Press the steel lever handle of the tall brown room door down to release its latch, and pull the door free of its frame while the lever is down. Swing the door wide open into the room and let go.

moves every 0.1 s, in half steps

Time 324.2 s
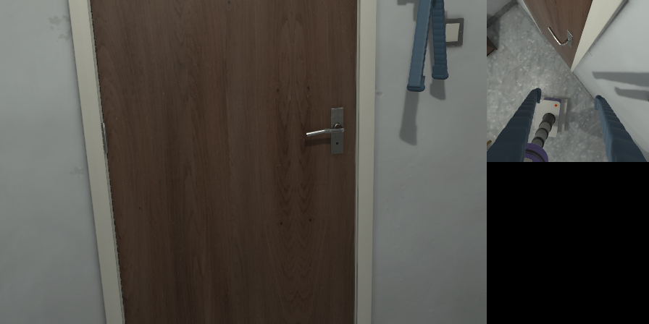C517 R632586707500600500555500583190e677406643

R502498500500500500478
R485498495504494501500
R457500488509484502460
R432500482513476502467
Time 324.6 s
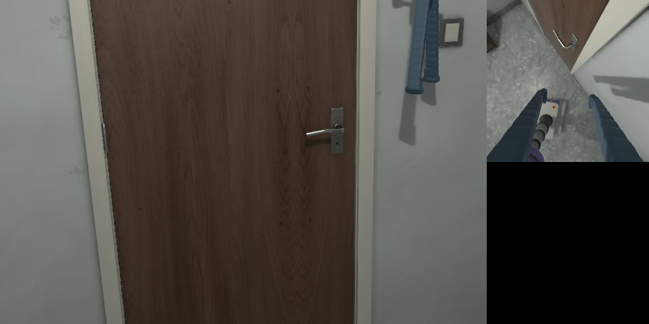C517 R626587706499600504548497587140e675405642

R416504485515470503460
R405506491517466505465
R398508498518466507460
R395508505518468507465
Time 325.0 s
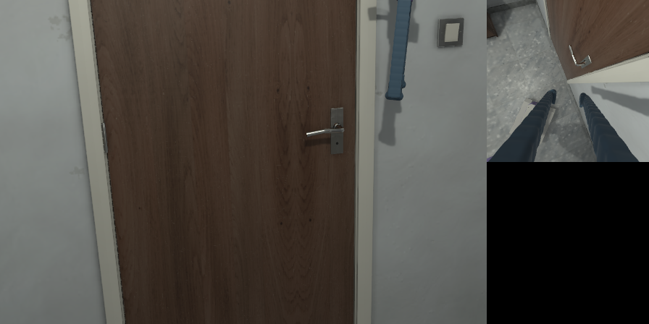C517 R608588704496599514529487595085e666406636

R395512513516468507475
R394516519516468507500
R395516525516468507500
R398520529516470507500
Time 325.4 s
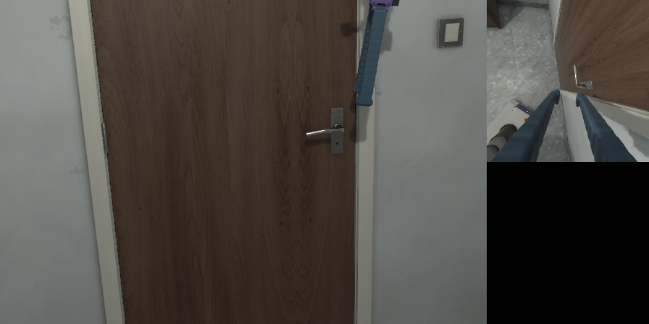C517 R584592707489597524506477597060e655412636

R401524534516470507500
R406530540516472507500
R412536543516474507500
R432538539514478508500
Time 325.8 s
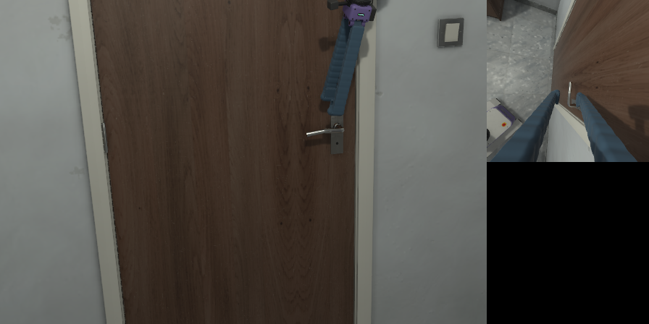C517 R561600716480593530485466593060e643421640

R457540530509484506500
R479526520505490505500
R494510511503496506500
hold
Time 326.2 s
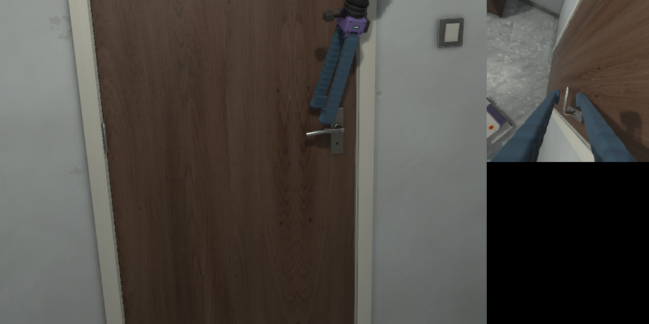C517 R556606719476592532480463591060e638426644

hold
hold
hold
R504494499
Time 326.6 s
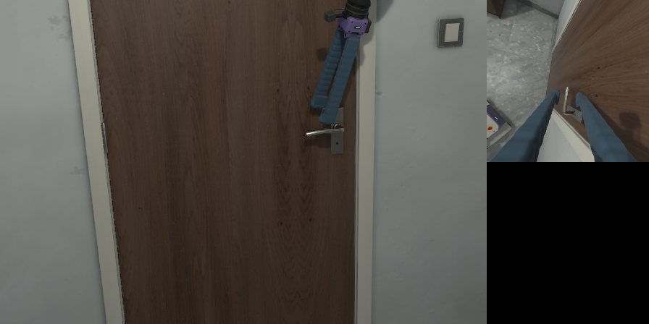C517 R556606719475591532481463591060e639426644

R504492499
hold
hold
R502500502502500500488
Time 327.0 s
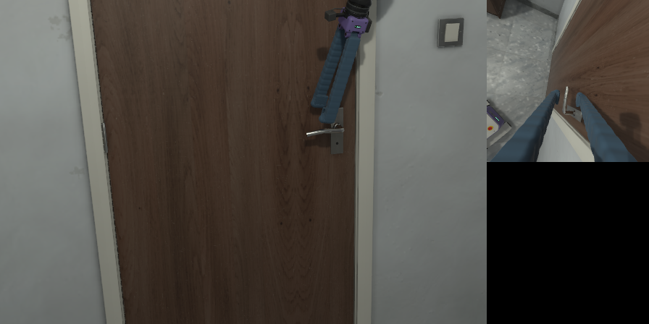C517 R557605719475591532481463591060e639425644

R499522504
R494546509500500500484
R489558516
R487558519
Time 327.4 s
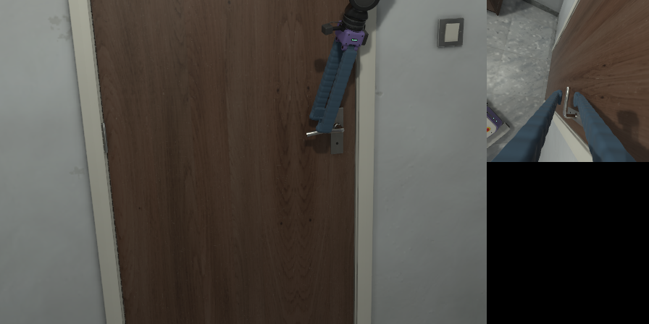C517 R555616722476592532481463591041e634432648

R490548514
R492536512
R494522509
R495510507
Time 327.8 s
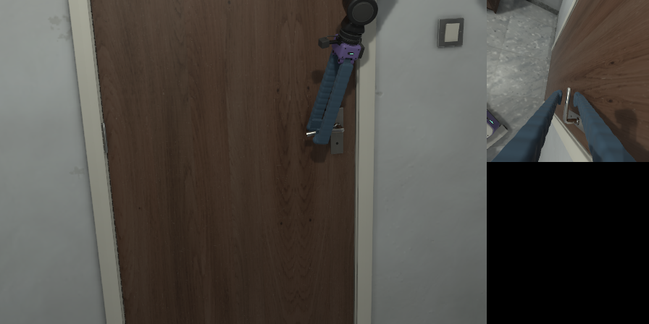C517 R553624724475591532481463591041e630439652

hold
hold
R502496500
R502496500500500500460
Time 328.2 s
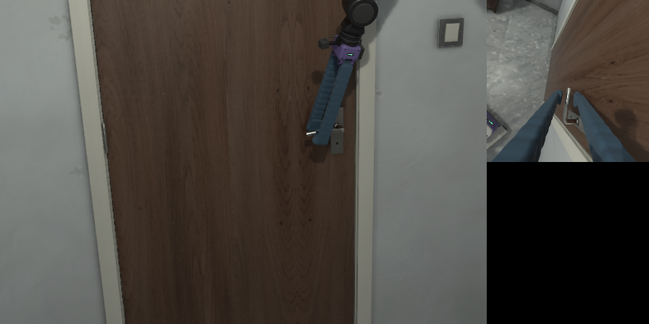C517 R553624724475591532481463591041e629439653

R502496500500500500460
R502496500500500500465
hold
hold
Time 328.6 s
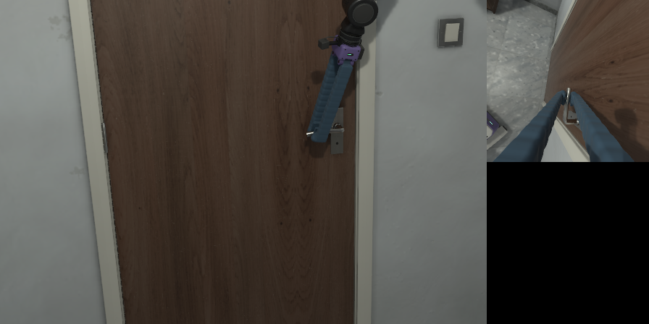C517 R553624724475591532481463591014e629439653

hold
hold
hold
R502504500502498489500
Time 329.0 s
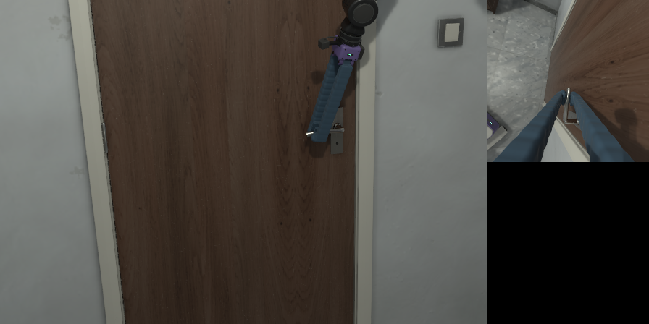C517 R553624724476591533482463591014e629439653

R504510499504498477500
R506518501506498468500
R508520501506496466500
R509520502508494468500
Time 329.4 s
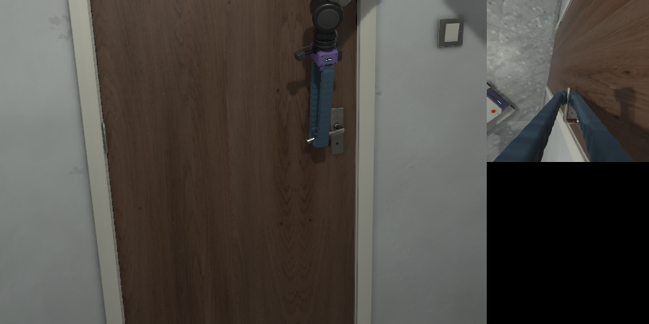C517 R554629725501593537474464590013e618449648

R511520502508494468500
R514520501506492466500
R517520503506492466500
R517516503505492471500
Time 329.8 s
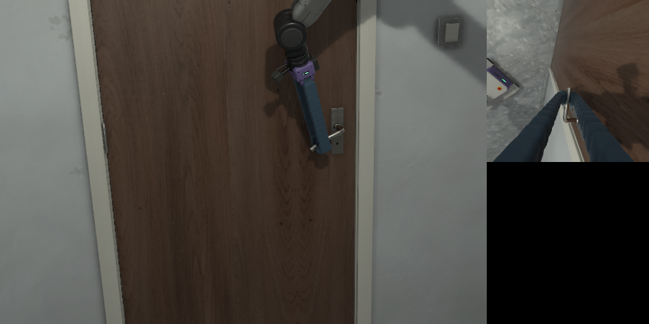C517 R556633725526587542465468588014e603467645

R517514503504492475500
R515508503503492483500
R512504500500492490500
R511502484497496496500
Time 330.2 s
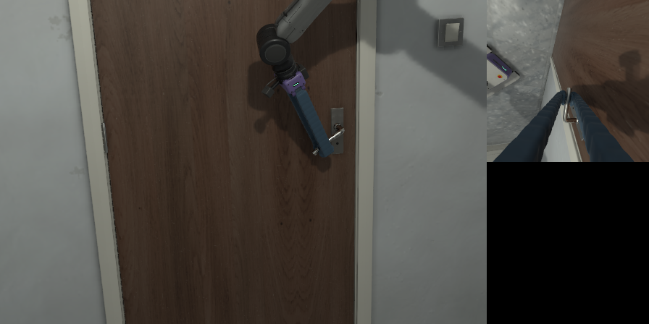C517 R558635725536581545461469587013e596480643

R512500463496500499500
R511498439498504498500
R511498417498508498500
R508498401496510499500
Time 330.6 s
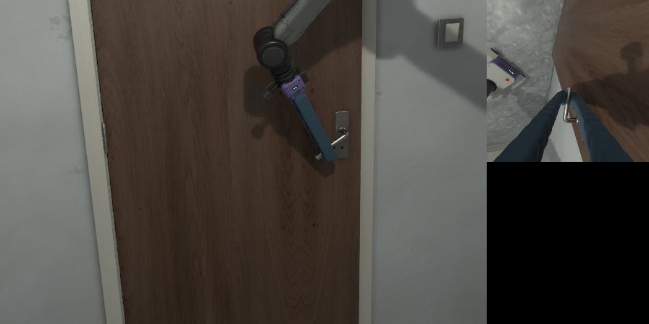C517 R559635711540581543468469589013e594479637

R505498393494512501500
R500496390494514501500
R496496391494514503500
R490492392496514509500
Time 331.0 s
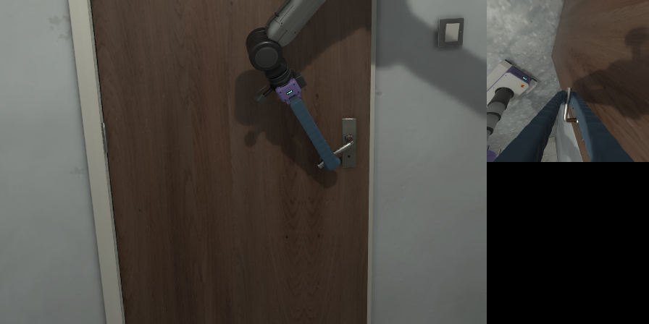C517 R558635688543582537481468593013e591477627

R484490393497512515500
R479488394498512521500
R475486395498514523500
R469482396498516525500
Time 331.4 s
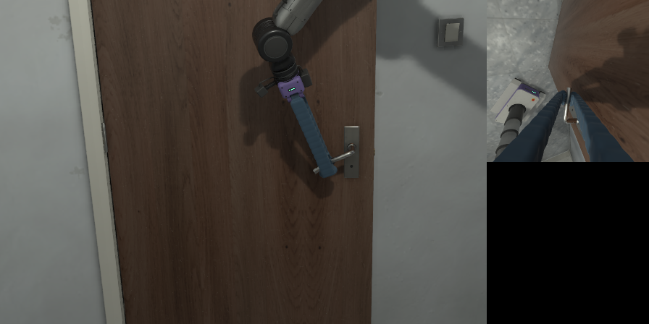C517 R553633666533588534499464593013e593465615

R465480397498514525500
R461478399501514526500
R457476400503514526500
R456476402503514526500
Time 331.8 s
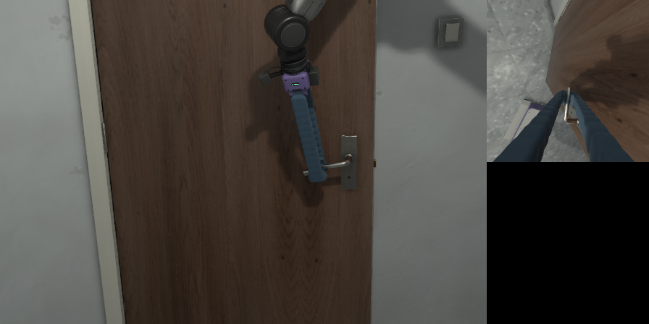C517 R544629645518592535520462590013e598453602

R454476403504514524500
R450476405504514522500
R448478404504514520500
R446480406503512518500
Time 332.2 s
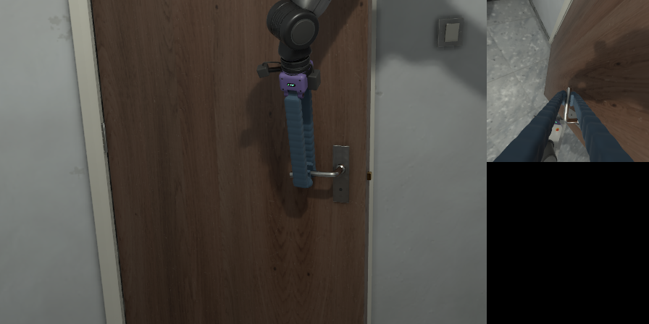C517 R534626624507592539539461583012e600449586

R445482408503512514500
R449486420502510510500
R455490433499506506500
R467490451499502506500
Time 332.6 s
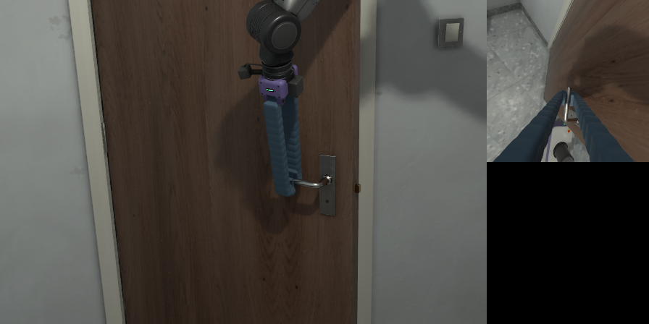C517 R523625608507591540551462577012e596455575

R477490466499500504500
R490490481
R499490492
hold
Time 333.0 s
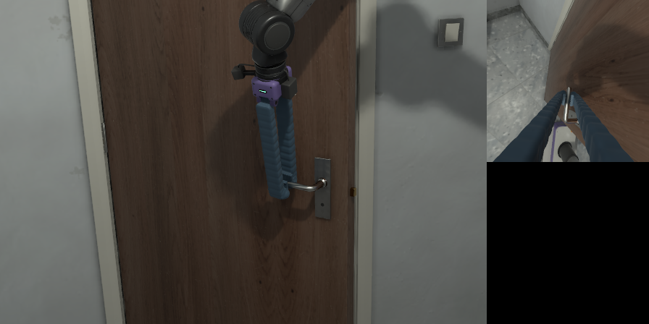C517 R520625605507591540553463576012e595457572

hold
R504490497500494502531
hold
hold
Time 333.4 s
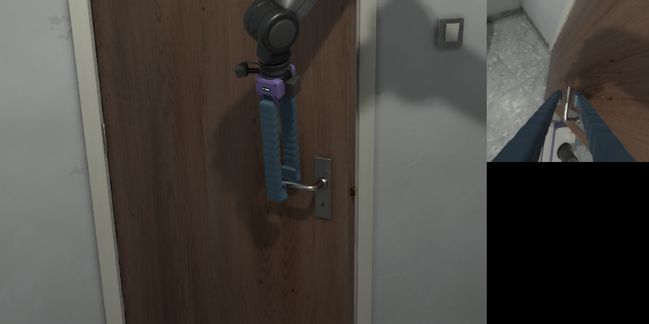C517 R521624605506591540552463577044e596456572

hold
R500494498
R503466483
R510436466
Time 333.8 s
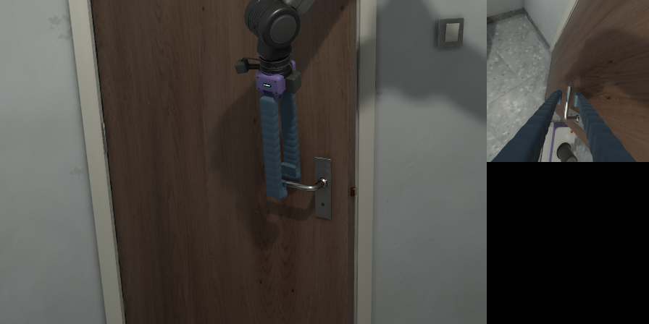C517 R521619603505592540551463578044e597454572

R527422448496500501500
R543428437494500503500
R561442436492500503500
R578456435489502504500
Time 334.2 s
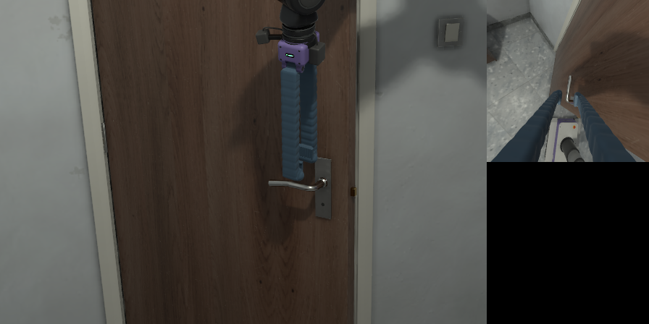C517 R532606590501593536552468579044e609439567

R588470439485502505500
R594480448485502505500
R599490462483502505500
R602494477478502504500
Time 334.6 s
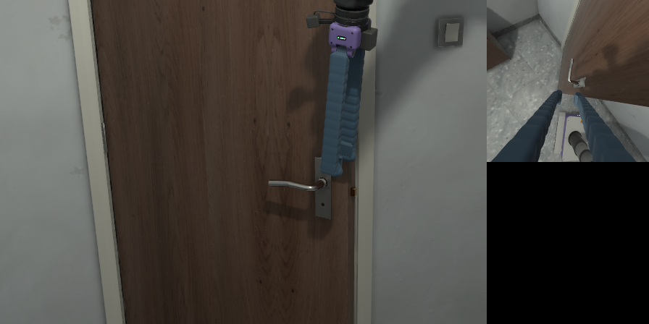C517 R552603580495596526554480582044e625422567

R602496504477502506500
R596498527477502506500
R587500551477502508500
R573498568479500508500
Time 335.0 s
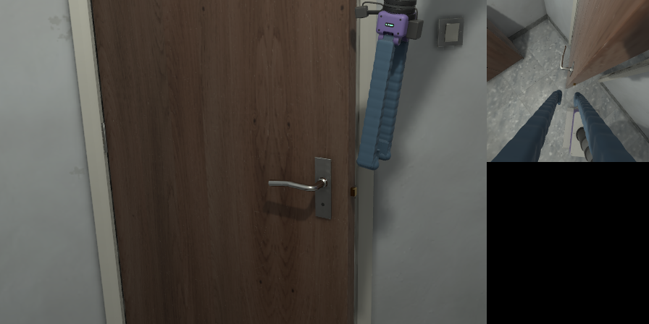C517 R572603587487599510554499584044e642409579

R555494569483500505500
R538494562487500504500
R525494556489500504500
R517490558491500504500
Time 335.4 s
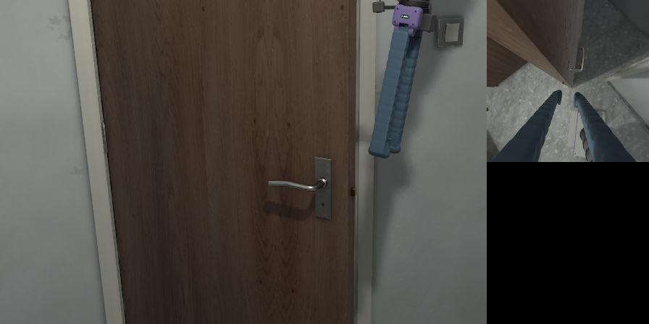C517 R579602602482598498554511583044e650404594

R508486557492500503500
R497484560493500505500
R486482568493500507500
R468478571491500508500
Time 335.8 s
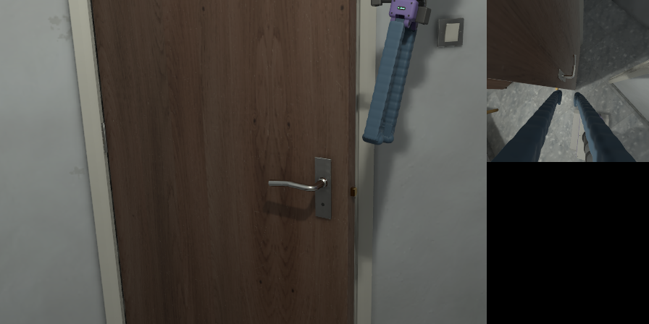C517 R577599616478597491553520582044e654403605

R443476565491500506500
R430480549494500503500
R434488526
R452492507
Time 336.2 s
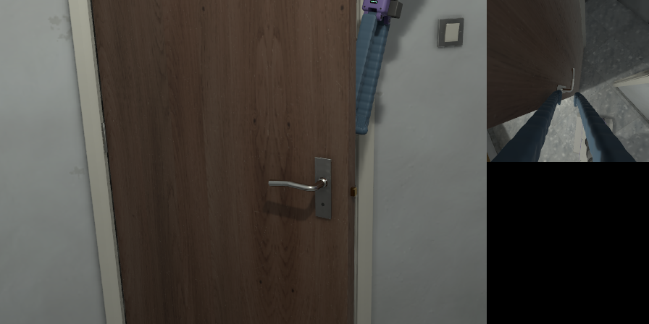C517 R563595625477596487553524581044e649407614

R479494498503502504500
hold
R504496501501500504500
hold
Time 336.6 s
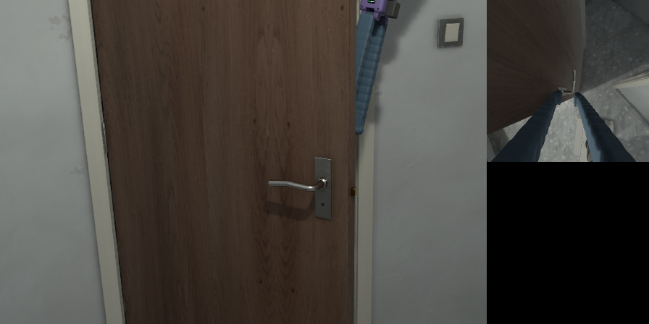C517 R562595624475596487553524581044e649408613

hold
hold
R492496479500504500500
R480496459498506500500
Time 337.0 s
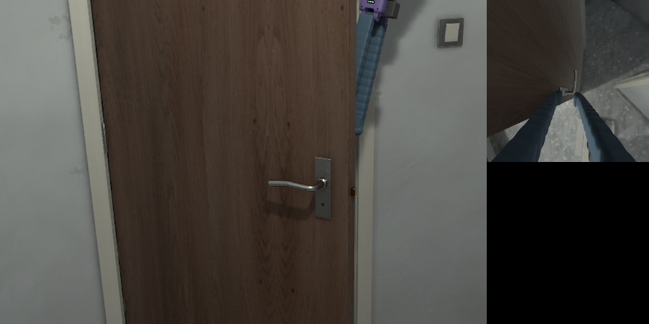C517 R560595622475596488554525580042e648408613

R471498442498510502500
R462498428496512503500
R454496417496514503500
R447496412496514503500
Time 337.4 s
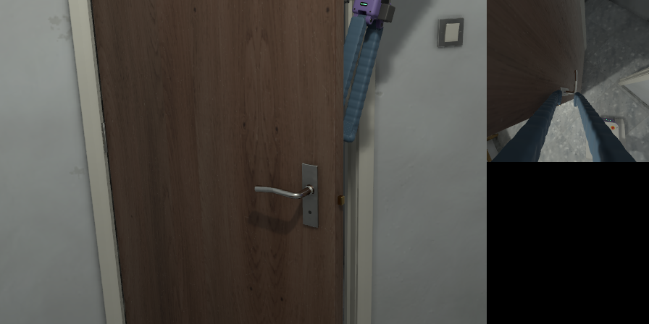C517 R552595607472596489562526574043e645408604

R443496411494516503500
R441496411494516503500
R438496416495516505500
R434496417493514505500
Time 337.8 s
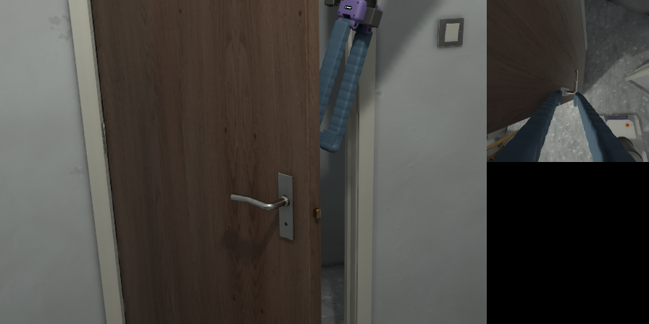C517 R539595588470595491570529566044e639410593

R432494419493514505500
R431494421495516505500
R429496422495516507500
R425496424495516507500
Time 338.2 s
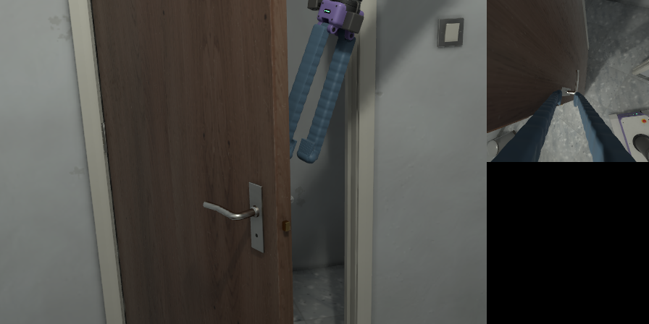C517 R524595571466594493576532556044e632415583

R424496427495516507500
R420496429495516507500
R418496432495514507500
R419496434495514507500
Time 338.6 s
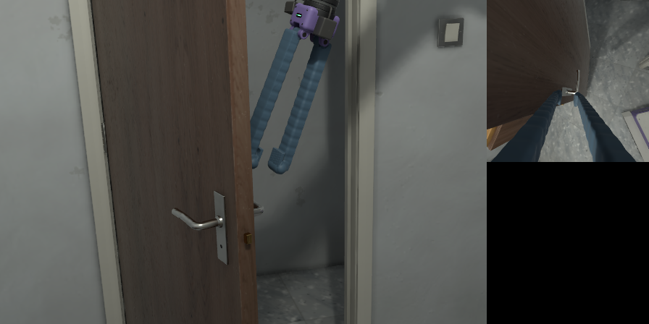C517 R506595556463593495581535546044e624422574

R417496438497516507500
R416496440497516507500
R417496444498514509500
R420498454498514509500
